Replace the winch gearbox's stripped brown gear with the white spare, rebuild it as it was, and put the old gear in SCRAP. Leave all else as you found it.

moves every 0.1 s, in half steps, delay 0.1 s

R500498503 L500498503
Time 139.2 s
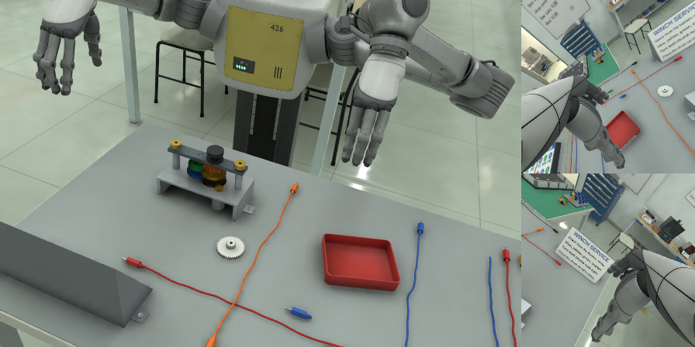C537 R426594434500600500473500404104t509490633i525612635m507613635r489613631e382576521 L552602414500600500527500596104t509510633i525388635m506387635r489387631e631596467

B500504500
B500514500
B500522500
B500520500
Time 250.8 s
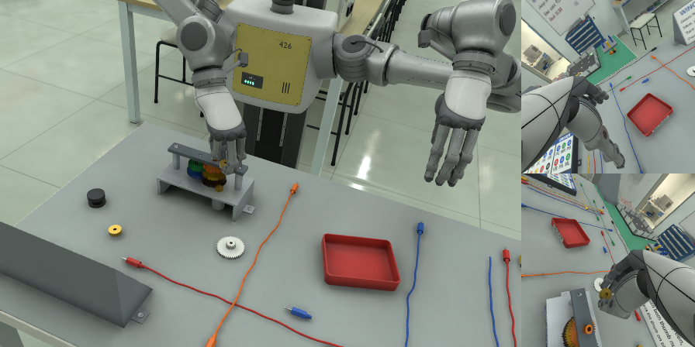C537 R494628421500600501541501409017t516533634i525565635m507567635r489547560e426550508 L585602405500600500527500596104t509510633i525388635m506387635r489387631e650598478

R451524452498538501500t498508498
R451528452498538501500t498508498
R450532450498538501500t498508498
R453538450497538500500t498508498e524526466
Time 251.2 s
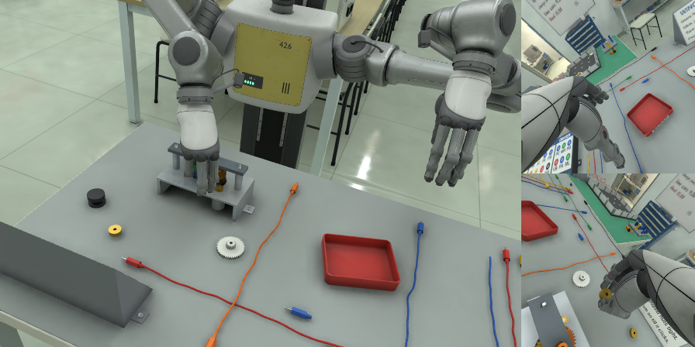C537 R486632411500600501518501402017t516533634i525565635m507568635r489547560e430552504 L585602405500600500527500596104t509510633i525388635m506387635r489387631e650598478

R454542452497538500500t498508498e527530463
R457548455498538501500t498508498e527538460
R458554457498538501500t498508498e529544459
R464562465498536501500t498508498m500496498e529548459
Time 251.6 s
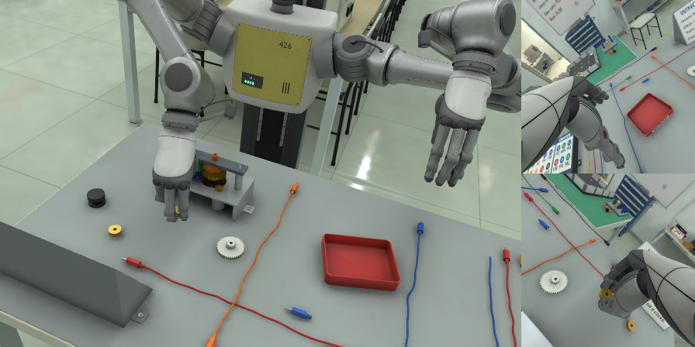C537 R475642399500600500487500401017t516533634i525565635m507568635r489547560e435558497 L585602405500600500527500596104t509510633i525388635m506387635r489387631e650598479

R472568474498532501500t498508498e527550460
R484564487500522500500t498508498e521544468
R495548497500512500500t498508498
R497526502t498508498
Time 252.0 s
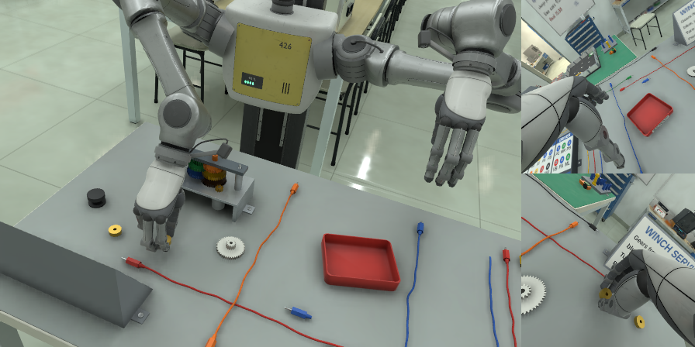C537 R469656393500600501466501406017t516533634i525565635m507567635r489547560e439567490 L585602405500600500527500596104t509510633i525388635m506387635r489387631e650598478

Rt498508498
Rt498508498
Rt498508498
Rt498508498
Rt498508498
Rt498508498
R500498500t498508498
Rt498508498
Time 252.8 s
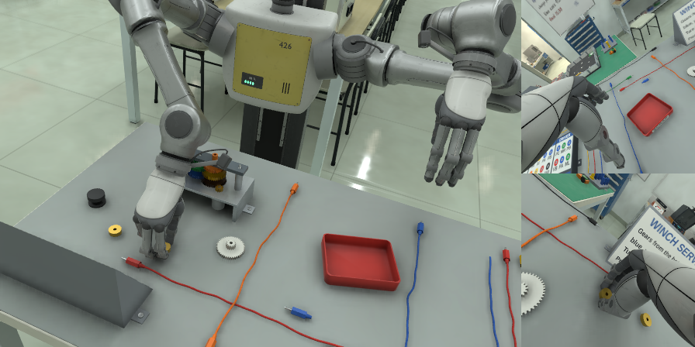C537 R469659393500600501464500407017t516533634i525565635m507567635r489547560e440569489 L585602405500600500527500596104t509510633i525388635m506387635r489387631e650598478

Rt498508498
Rt498508498i499497500
Rt498508498
Rt499504499i500498500m500498500
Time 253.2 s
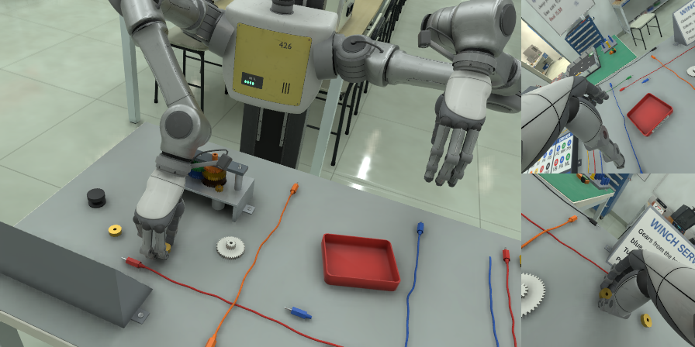C537 R469659393500600501464500407017t516533634i525565635m507567635r489547560e440569489 L585602405500600500527500596104t509510633i525388635m506387635r489387631e650598478

Rt500501500i500500499m500499500
R500498503t500499500i500501499m500501500
hold
R500488503t500499500i500501500m500501500
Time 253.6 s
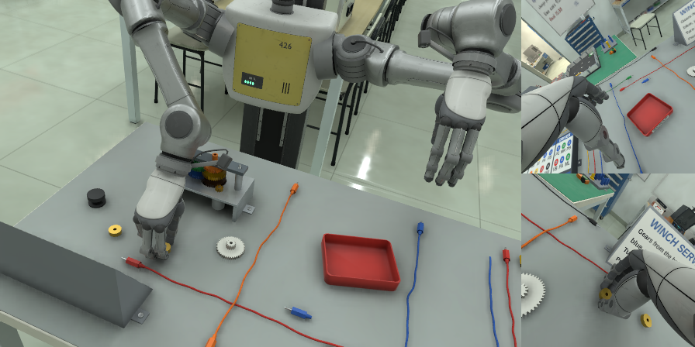C537 R469659393500600500464500407019t516532634i525566635m507568635r489547560e440569489 L585602405500600500527500596104t509510633i525388635m506387635r489387631e650598478

R498472504t500499500i500502500m500501500
R499450508t499496499i500505500m500505499
R502430516t499492500i500509501m500508500r500498505
R509414531t499492500i500510500m500509500e501448530
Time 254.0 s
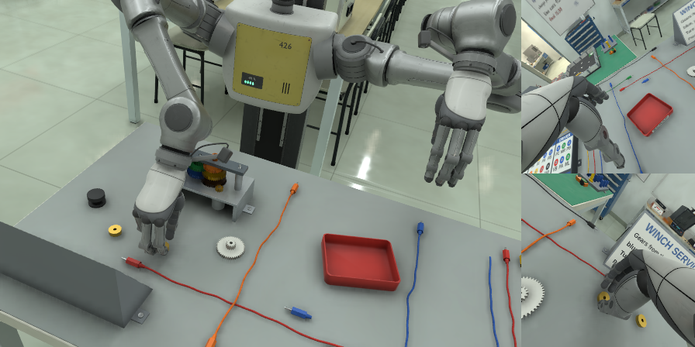C537 R469656393500600500464500407022t515531634i525568635m507569635r489547560e439566490 L585602405500600500527500596104t509510633i525388635m506387635r489387631e650598478

R514412550i500508500r500499506e500436541
R519418569i500504500m500503500r500499506e496434549
R522430582r500499505e491438553
R525442590e489442554
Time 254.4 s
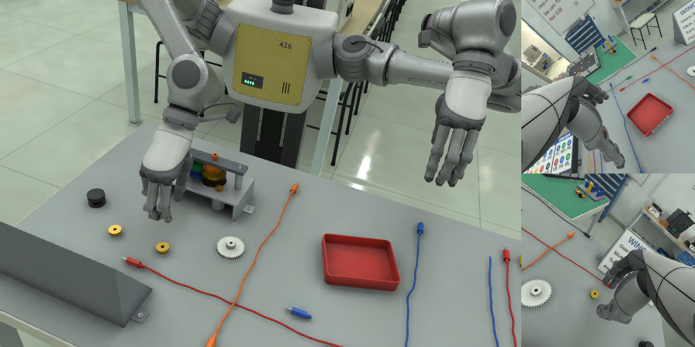C537 R472637402500600500464500407040t514523634i525579635m507579635r489545568e438553499 L585602405500600500527500596104t509510633i525388635m506387635r489387631e650598479

R527452596e491446556
R530464602r500500501e492452555
R530478606e494458551
R527498596e497470538
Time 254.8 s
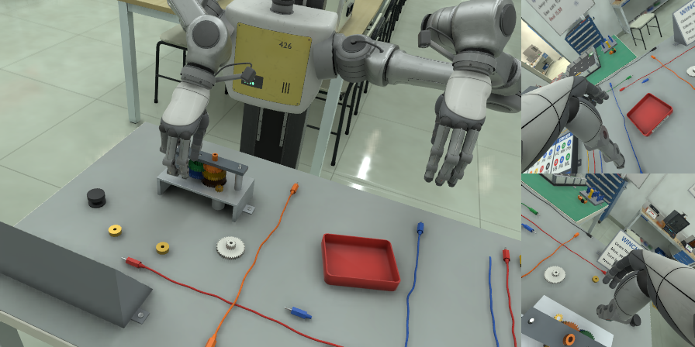C537 R478627421500600499464499407041t514522634i525580635m507579635r489544571e436541512 L585602405500600500527500596104t509510633i525388635m506387635r489387631e650598478

R520528573
R512546547
R505550522
R501536507
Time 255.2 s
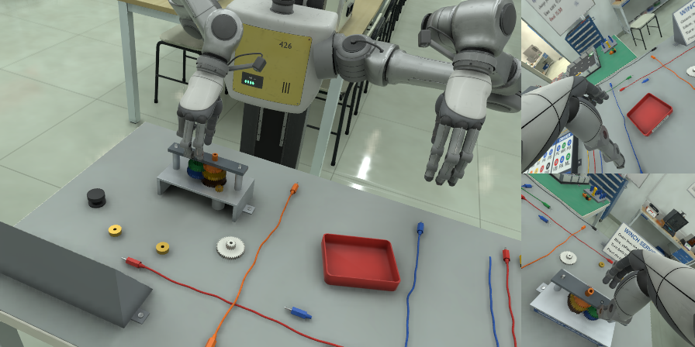C537 R482631437500600500464500407041t514522634i525580635m507579635r489544571e435537517 L585602405500600500527500596104t509510633i525388635m506387635r489387631e650598478

hold
hold
hold
hold
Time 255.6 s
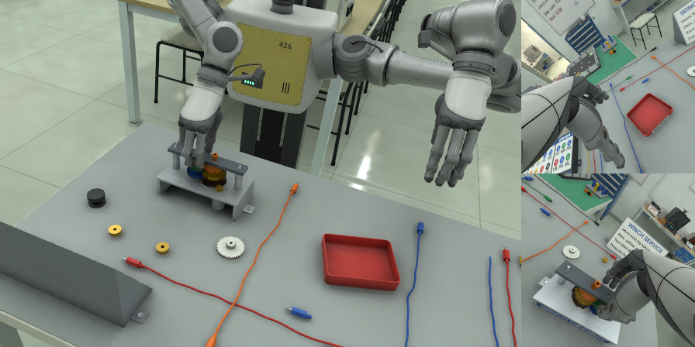C537 R482636438500600500464500407041t514522634i525579635m507579635r489544571e434539515 L585602405500600500527500596104t509510633i525388635m506387635r489387631e650598478

Rt500503500i500497500m500497500
Rt501504500i500495500m500495500
Rt501504500i500495500m500495500
Rt501504500i500495500m500495500
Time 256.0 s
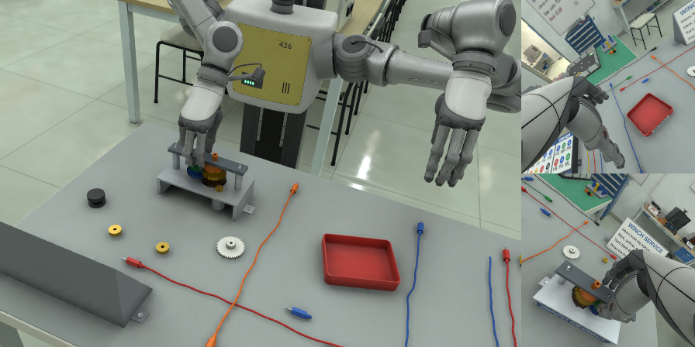C537 R482635437500600500464500407035t514525634i525576635m507576635r489544571e434539515 L585602405500600500527500596104t509510633i525388635m506387635r489387631e650598478

Ri500495500m500495500
Rt500503500i500495500m500495500
Rt500503500i500495500m500495500
Rt501503501i500499500m500500499
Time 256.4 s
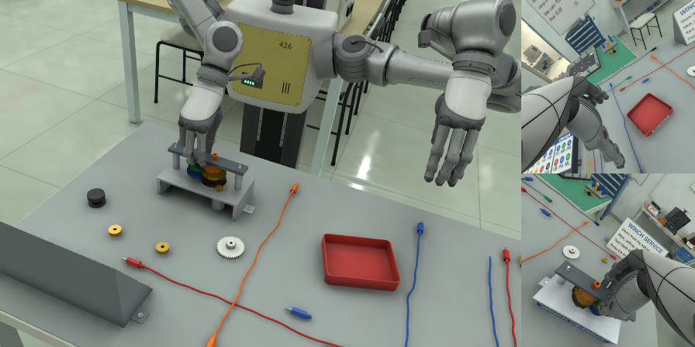C537 R482635437500600500464500407026t515528634i526570636m507570636r489544571e434539515 L585602405500600500527500596104t509510633i525388635m506387635r489387631e650598478

Rt500503499i500497499m500498499
Rt501511497i499493498m499494498r500500498
Rt502519494i498489497m499489497r500500497
Rt502521493i498488496m499488495r500500497
Rt502522493i498487496m500488495r500500497
Rt502521493r500500497
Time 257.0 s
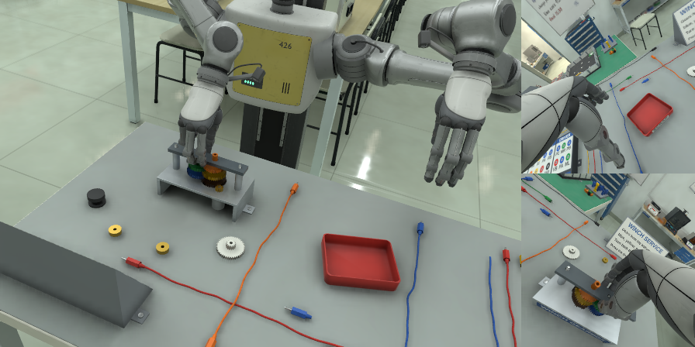C537 R482636437500600500464500407023t515531634i525570635m506570635r489544569e434539515 L585602405500600500527500596104t509510633i525388635m506387635r489387631e650598478

R500494503t501521494r500500497
R500488503t501521494r500500497
R500482503t501521493r500501497
R500476503t501522493r500501497
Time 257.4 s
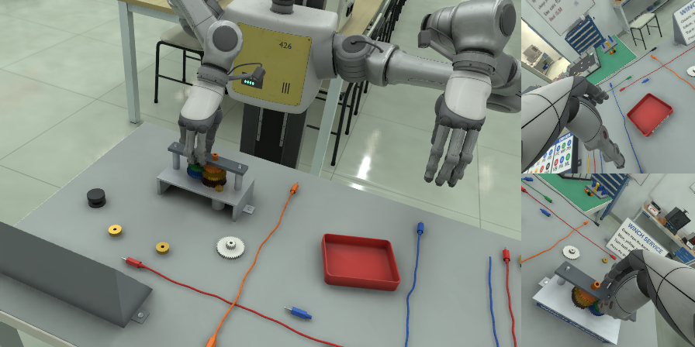C537 R482635437500600500464500407023t515530634i525569635m507569635r489544565e434539515 L585602405500600500527500596104t509510633i525388635m506387635r489387631e650598478

R500474503t501522493m499489496r500501497
R500472503t501522493e506488511
R498476504t501522493r500501499e507490509
Rt501522493r499502499
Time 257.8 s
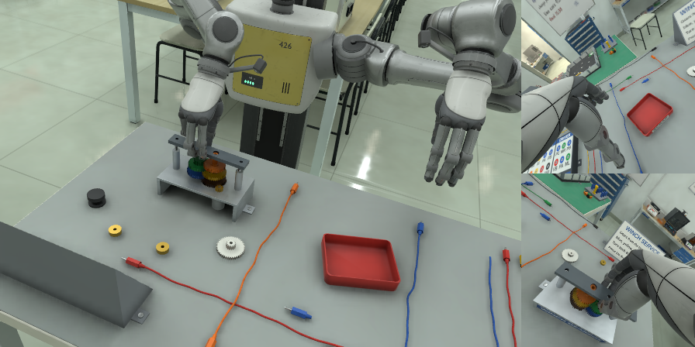C537 R482630437500600500464500407023t515530634i525569635m507569635r489545561e435537518 L585602405500600500527500596104t509510633i525388635m506387635r489387631e650598478

R498494501t501522493
Rt501522493
Rt501522493
R494494499t501520494i499489497m499490496
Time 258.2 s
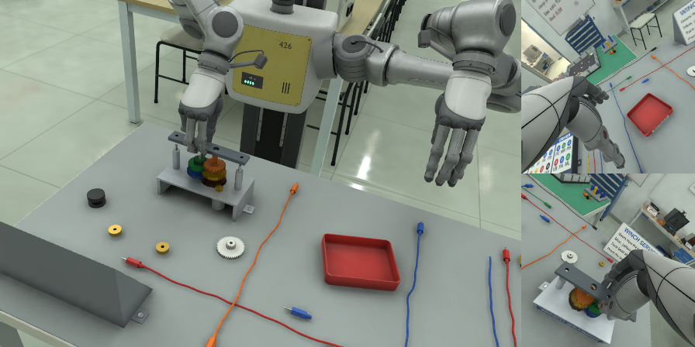C537 R482628437500600501464500407023t515530634i525569635m507569635r488547560e435536519 L585602405500600500527500596104t509510633i525388635m506387635r489387631e650598478

R486488488t501519494
R472490468t500518495i499490497m500491497
R455502444t500518495
R440518425t500517495e484538464
